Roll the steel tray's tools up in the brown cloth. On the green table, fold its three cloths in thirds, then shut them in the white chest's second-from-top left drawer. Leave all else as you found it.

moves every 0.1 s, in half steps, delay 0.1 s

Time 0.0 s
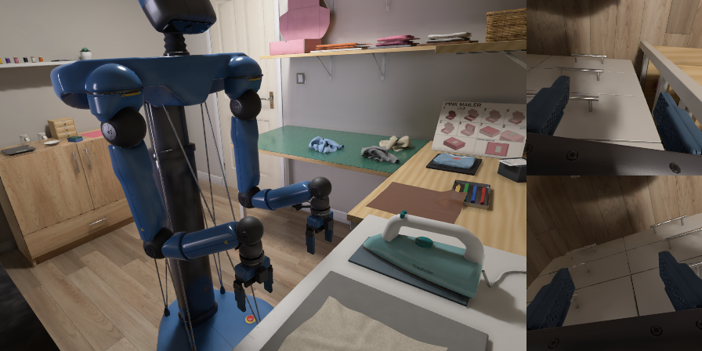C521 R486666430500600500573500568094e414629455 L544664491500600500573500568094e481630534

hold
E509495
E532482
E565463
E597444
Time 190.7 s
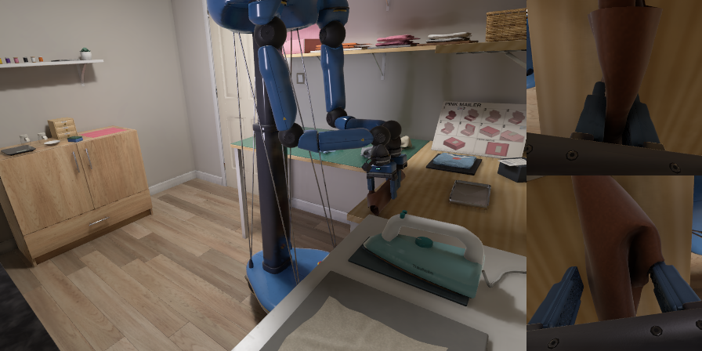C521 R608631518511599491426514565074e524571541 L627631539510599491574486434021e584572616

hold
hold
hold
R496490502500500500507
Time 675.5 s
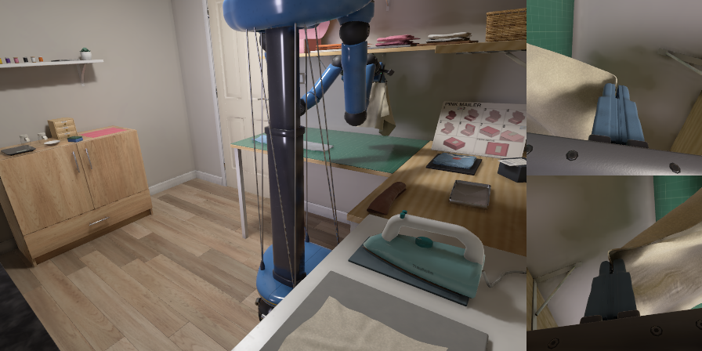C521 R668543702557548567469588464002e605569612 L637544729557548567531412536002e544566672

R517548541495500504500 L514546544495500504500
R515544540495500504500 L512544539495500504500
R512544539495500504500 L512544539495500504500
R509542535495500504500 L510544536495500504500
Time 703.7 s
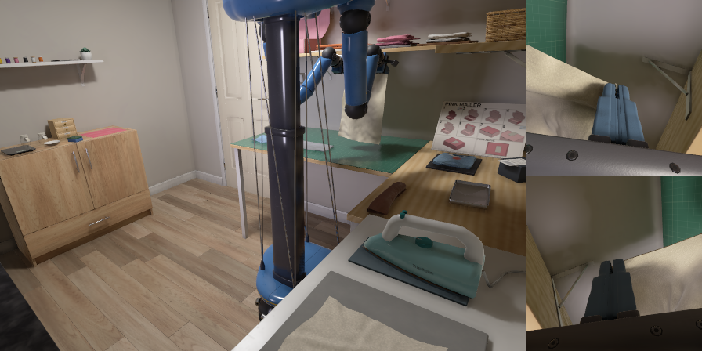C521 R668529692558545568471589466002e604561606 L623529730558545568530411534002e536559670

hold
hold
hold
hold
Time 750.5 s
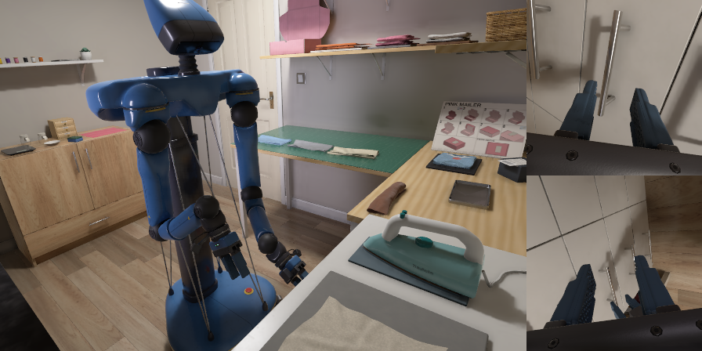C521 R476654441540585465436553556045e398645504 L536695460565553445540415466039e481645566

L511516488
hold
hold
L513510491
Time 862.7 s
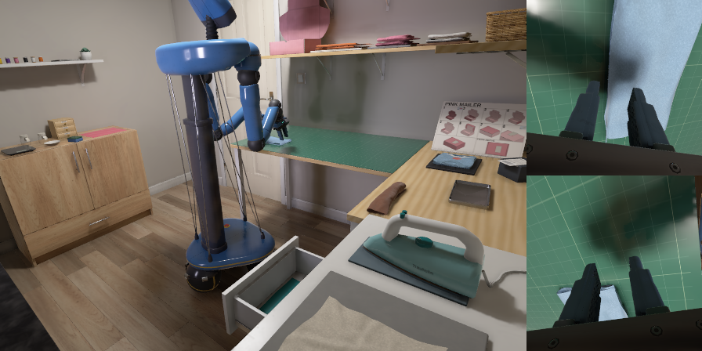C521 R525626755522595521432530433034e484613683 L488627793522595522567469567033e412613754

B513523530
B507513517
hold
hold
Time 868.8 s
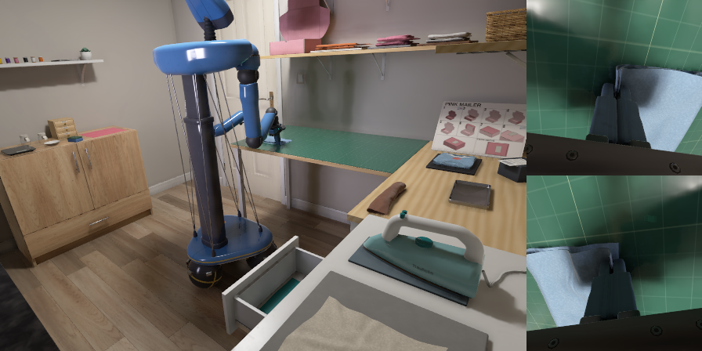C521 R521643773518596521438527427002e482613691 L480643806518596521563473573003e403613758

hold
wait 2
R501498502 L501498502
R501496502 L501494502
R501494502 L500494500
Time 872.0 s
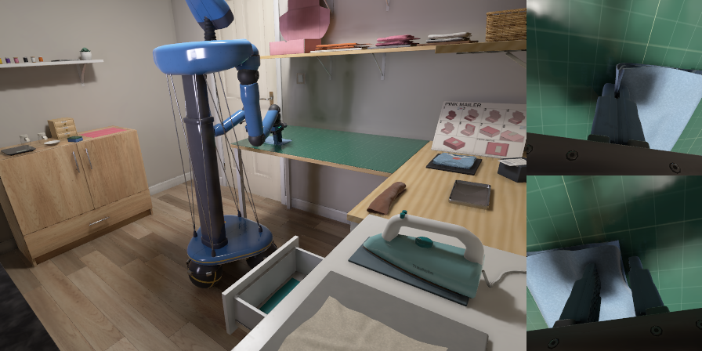C521 R520642772508599510436513424034e485612698 L480642806518596521563473573003e403613758

R504510502502500499500
R503506500 L500500500
hold
hold
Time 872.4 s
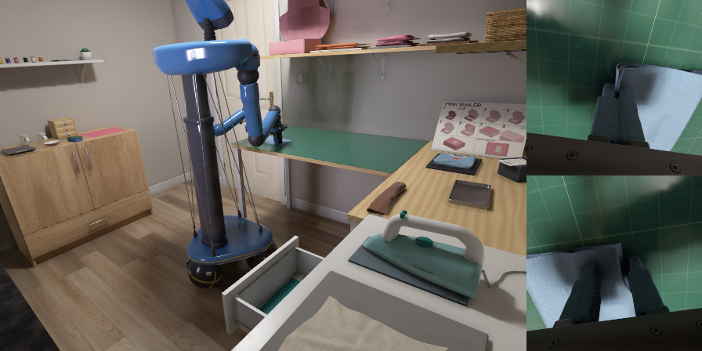C521 R521643772509599510436514424033e485612697 L480642806518596521563473573003e403613758

R500504500500500500495
hold
R501504502
hold
hold
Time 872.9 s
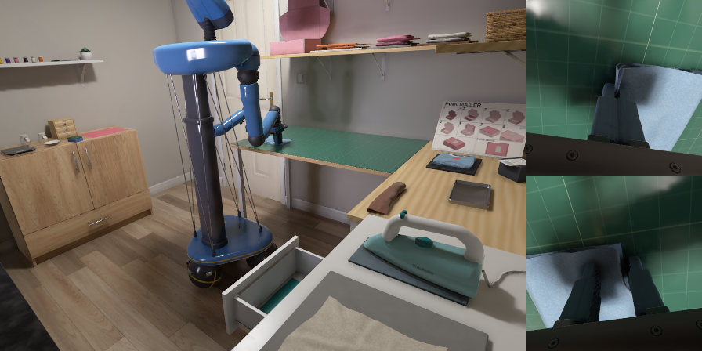C521 R521643772508599510436513424034e485612698 L480642806518596521563473573003e403613758

hold
R502504499502500499495
hold
R501504502
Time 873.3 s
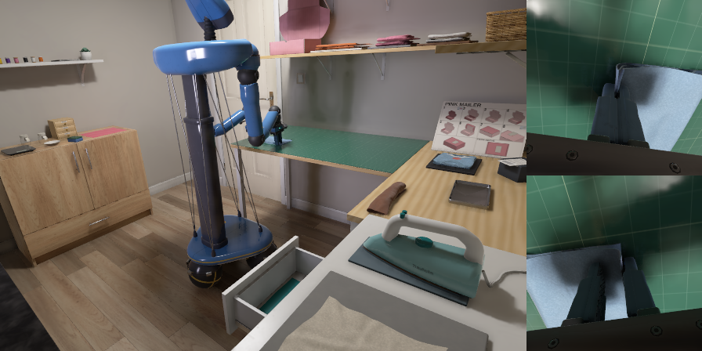C521 R521643772509599511436514424024e485612697 L480642806518596521563473573003e403613758

hold
R501504502500500500495
hold
hold
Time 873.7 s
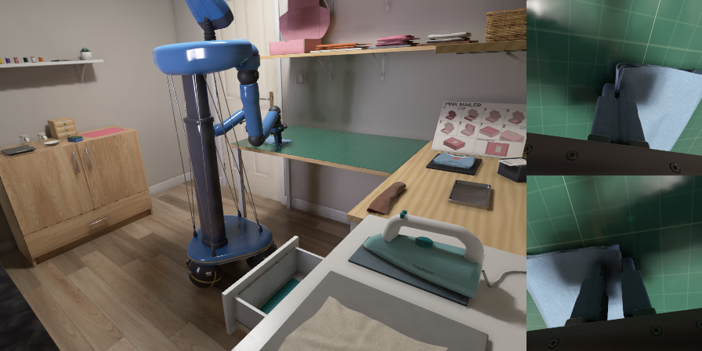C521 R521643772509599510436514424020e485612697 L480642806518596521563473573003e403613758

hold
R501504502500500500494
hold
R501504502
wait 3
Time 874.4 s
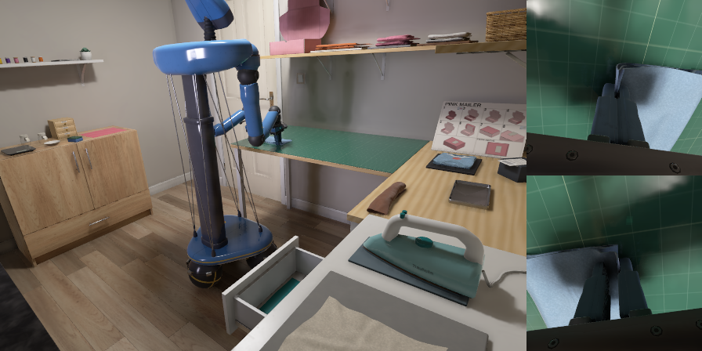C521 R521643772509599510436513424015e485612698 L480642806518596521563473573003e403613758

R501504502500500500493
R501504502500500500493
R501504502502500499493
hold
R502506499
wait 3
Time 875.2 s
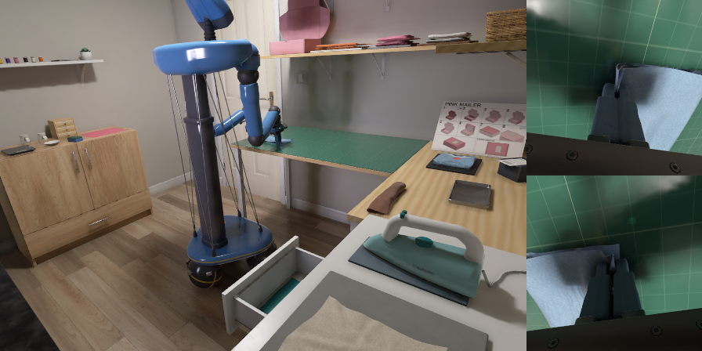C521 R521643772509599511436515425008e485612697 L480642806518596521563473573003e403613758

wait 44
R502502499
R502496499502500499500
R502494499503500497500
R500492500503500497495
hold
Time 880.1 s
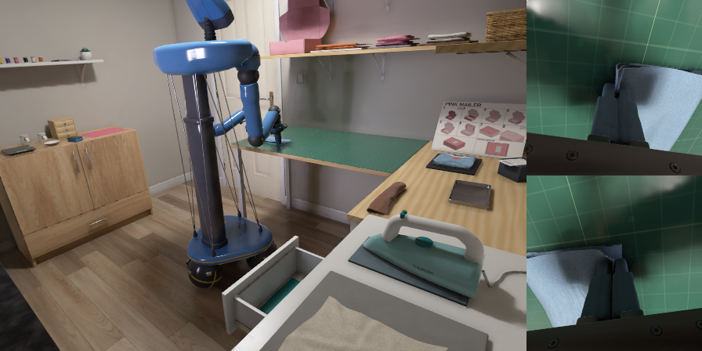C521 R521642772511599513436517425006e485612696 L480642806518596521563473573003e403613758

hold
hold
hold
hold
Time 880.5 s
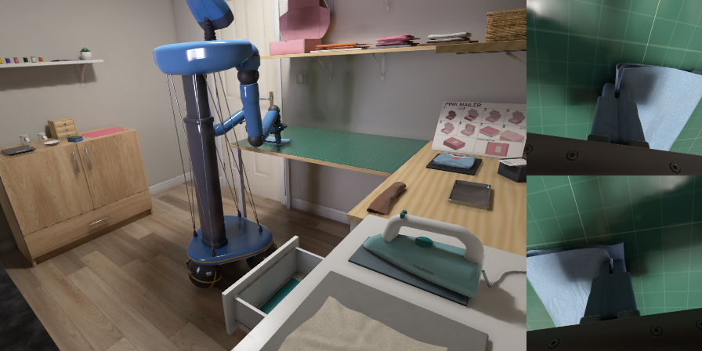C521 R521642773511599513436517425002e485612696 L480642806518596521563473573003e403613758

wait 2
R497498497
R495496494500500500513
R495496494
R495498494500500500528
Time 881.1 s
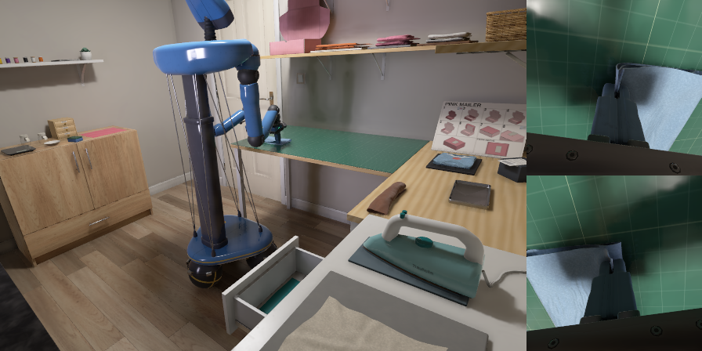C521 R520641772511599513436517425002e484612696 L480642806518596521563473573003e403613758

R496500495
R496500495
hold
hold
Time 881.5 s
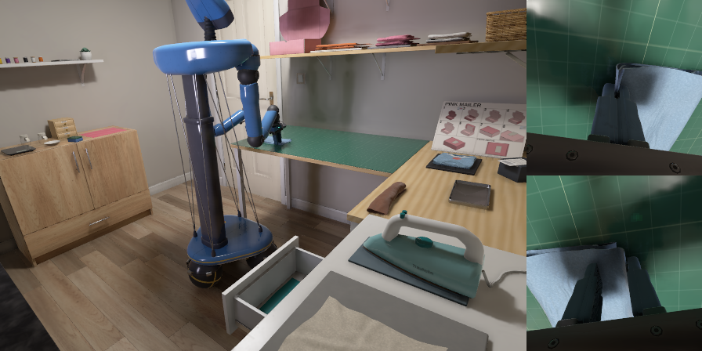C521 R520641771511599513436517425030e484612695 L480642806518596521563473573003e403613758

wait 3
R494494500 L502490499500500497500
R489488499 L504480499498502494500
R486488499 L504476499495502494500
R486488502 L506474500496502495500
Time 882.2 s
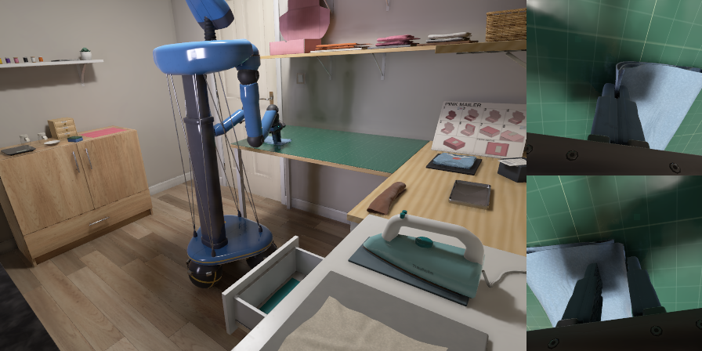C521 R518640771511599513436517425030e484612695 L480640806520596520562472573003e403613758

R479488510502500499500 L506474500495502494500
R472488519503500497504 L504474499495502491500
R469490522 L506474498497504490500
R467490520502500499506 L506474498497504490500
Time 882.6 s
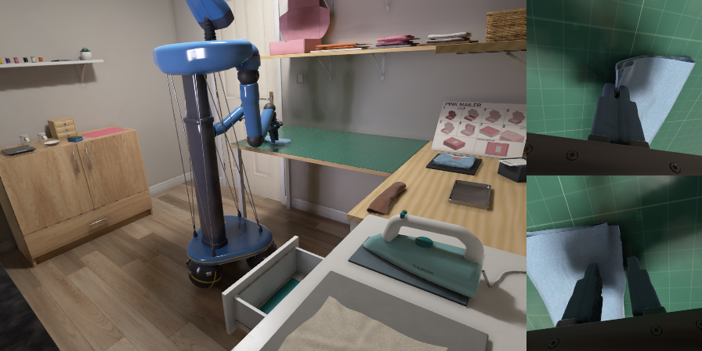C521 R514637773512598514437519425030e483612695 L482634805525595516562472573003e405613759

R467490520502500499500 L507472499495502491500
R472490519503500497500 L507474499495502491500
R483494511 L504484499498502494500
hold
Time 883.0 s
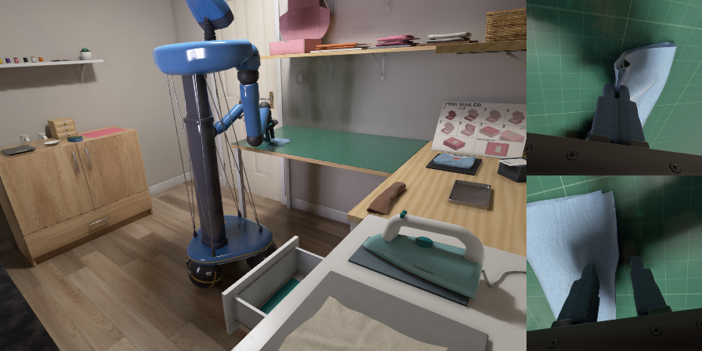C521 R507635777514598515437521425036e483612698 L483628805532594512562469573003e406613760

hold
R500500500
R498502501
R494512508509500492500
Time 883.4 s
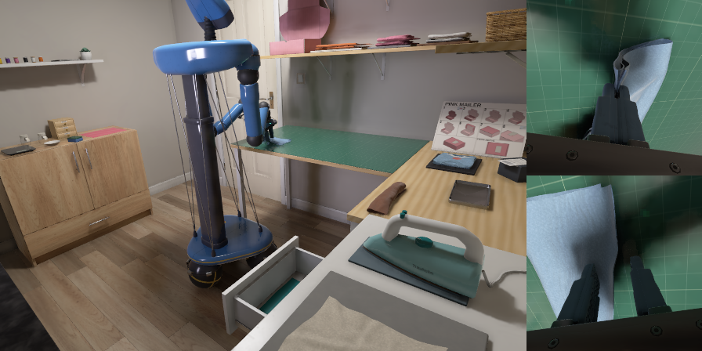C521 R506635778514598516437521425036e483612698 L483627805533594512562469572003e406613760

R488520513518500484504
R485522513523500481500
R486520515523500483500
R496514514515500490500
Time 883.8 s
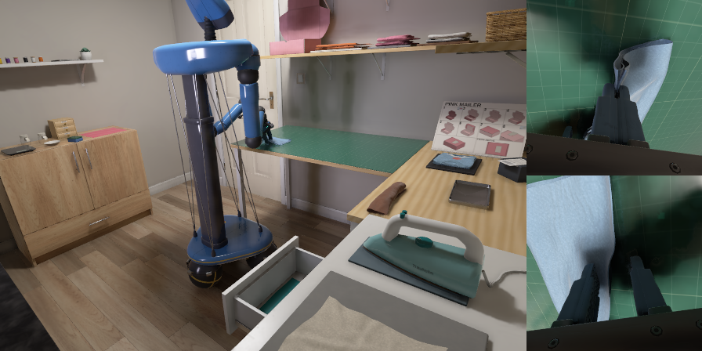C521 R504639780525593528440538429036e481613691 L483628805533594512562469572003e406613760

R507506515
R513500515
R514500517
R513500515
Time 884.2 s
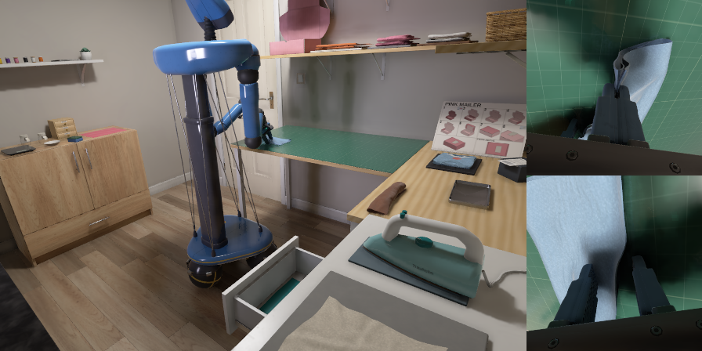C521 R505641784527591532441542431040e481613690 L483628805533594512562469572003e406613760

R512500514
hold
R503500503
hold
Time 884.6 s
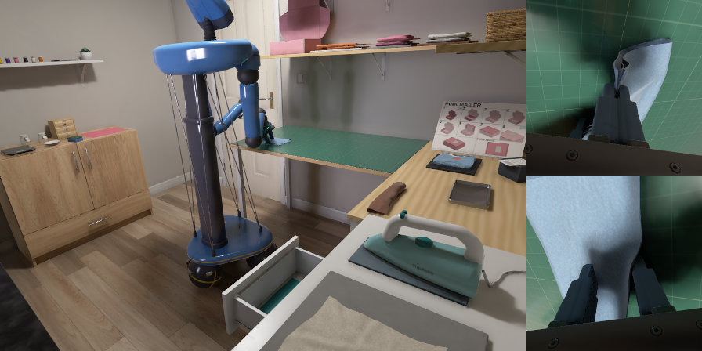C521 R507641786527591532441542431040e481613692 L483628805533594512562469572003e406613760

hold
R499502498498500501491
R497504497497500503490
R496506495497500503490
R495506494495500504500
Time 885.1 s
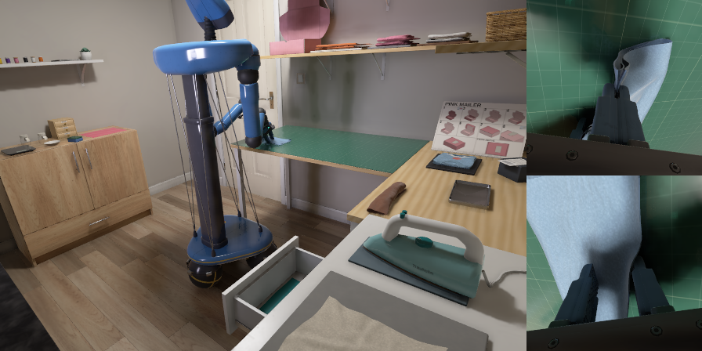C521 R507641786527591531441541431039e481613693 L483628805533594512562469572003e406613760

R495508494495500504500
R497506497497500503490
R497504497497500503490
R500500500498500501496
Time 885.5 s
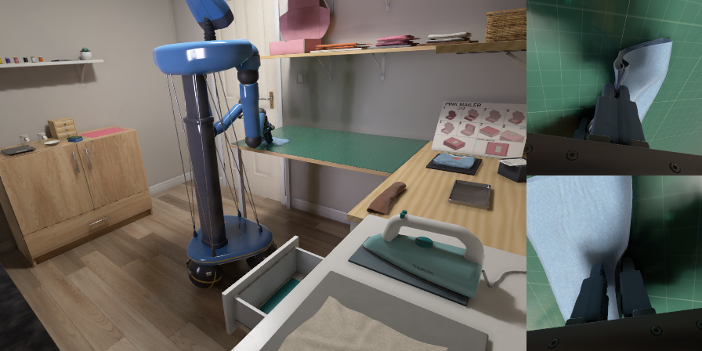C521 R506642785524593529440537430019e481613693 L483628805533594512562469572003e406613760

hold
hold
hold
R508500494500502500500
R514500488
